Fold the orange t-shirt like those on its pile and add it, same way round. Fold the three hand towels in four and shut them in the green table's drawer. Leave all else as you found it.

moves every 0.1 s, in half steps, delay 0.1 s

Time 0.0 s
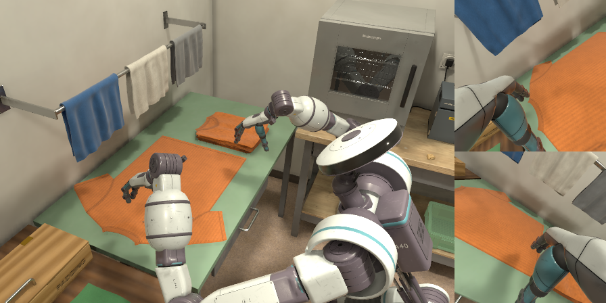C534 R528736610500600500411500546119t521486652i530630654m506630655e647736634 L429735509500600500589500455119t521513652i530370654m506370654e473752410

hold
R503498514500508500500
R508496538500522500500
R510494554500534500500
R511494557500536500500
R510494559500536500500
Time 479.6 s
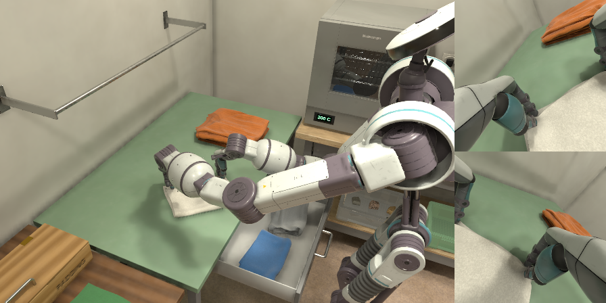C534 R496775603500600498467502594000t522546654i530566656m506563654e617749579 L439774583500600498533498405000t523455653i534437655m507440653e515699474

R496502509t500467500i499532500m500538501 L496500509503500499500t499535501i498467500m500459502
R498498510502500501500t500467500i500524499 L497498512t499534500i498468499m500472500
R497496512t500484500i500513499 L497498512t500514499
R495496511i500506499 L497498512t500503499
R495496511t500499500 L495494511
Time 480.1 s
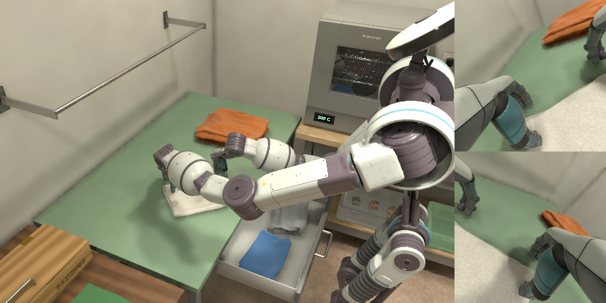C534 R495774606500600499467501594070t522512654i530602655m506604655e616749581 L438774586501600499533499405072t521489653i530397655m506396655e516699477

R496490509 L496488509
R499482508 L497482507t500499500
R500470504503500499500 L498472504502500501500e491486490
R500464500 L501464498502498501500
R498464499502494501500e496494516 L505466487502494501500
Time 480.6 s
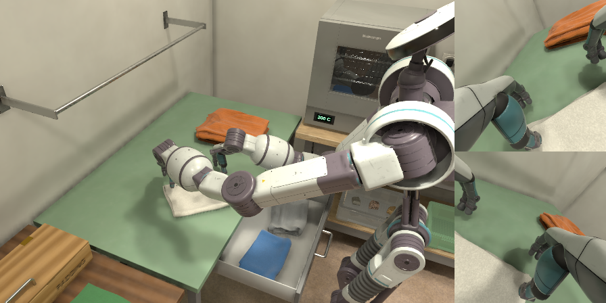C534 R494770608500600500467500594071t522512653i530604655m506604655e614748582 L437769588500600500533500406071t521488653i529396655m506396655e515696479

R497470501502488501500 L511474479500492500500
R497476503500484500500 L514480473500488500500
R493476501500482500500 L514478473502486501500
R492484503500480500500e508490543 L515484469502484501500
R492492503500478500500e512484564 L518492468501484498500
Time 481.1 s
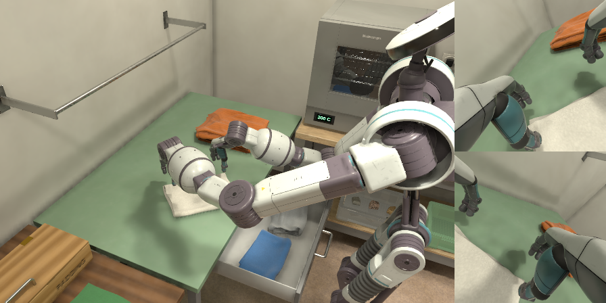C534 R493763608500600501457499590071t522512653i530604655m506604655e614746586 L439762583499600501541501409071t521488653i529396655m506396655e513695466

R490492504500476500500e512482568 L520496469501482498500
R488492502499474502500e510484552 L522494468500480500500
R486494498499472502500 L526494465500480500500
R483494495499468502500 L526494463500478500500
R483494495500468500500 L528496464500476500500
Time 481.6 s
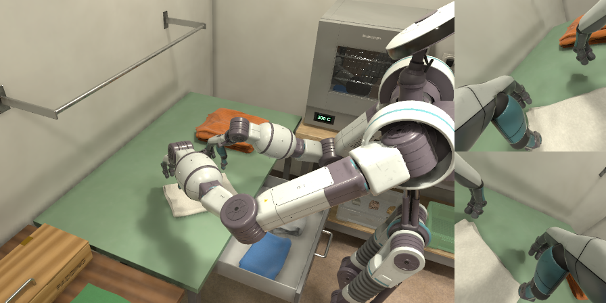C534 R490760608499600502435498576071t522512653i530604655m506604655e616742600 L446760574499600501558502418071t521488653i529396655m506396655e514697452

R481496494500466500500 L530496465500476500500
R479496493499466502500 L533496468500476500500
R480498491497464501500 L533498468498474499500
R479498489497464501500 L534500471498474499500e511510470
R478498486499464502500 L533498473500474500500
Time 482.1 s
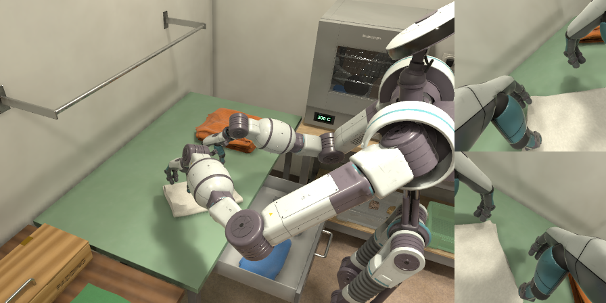C534 R485759607499600502416498555071t522512653i530604655m506604655e617739607 L453759565498600501574502432071t521488653i529396655m506396655e518701441

R478500486499464502500 L532500475500472500500
R477500488499464502500 L532500477498472499500
R478500486497464501500 L532500481498474499500
R478502486498464499500 L532502485498474499500
R480504485498466499500 L532504485498472499500
